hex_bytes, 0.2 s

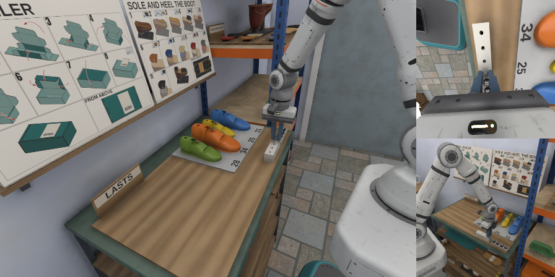R 235 439 726, 0 100 0, -88 0 48, 13. Base. Camera 501, -3 51 86, 100 7 0

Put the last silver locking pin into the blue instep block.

7FE8066C8800800800FFF800800800
